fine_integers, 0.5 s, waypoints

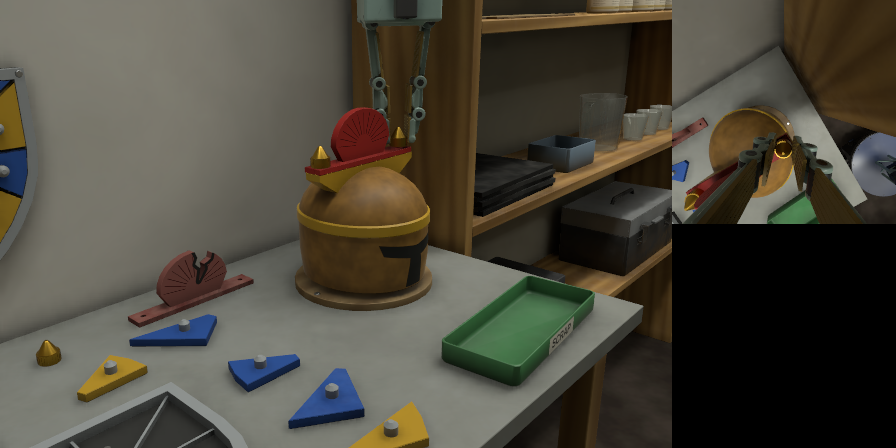R 710 443 239, 0 0 -100, -62 -78 0, 27. Camera 49 1241 420, 68 -67 -32, -71 -71 -3
70961,44259,23930,-29627,10342,25,2680

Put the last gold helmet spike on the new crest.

70764,44100,23928,-26536,16772,13,1592
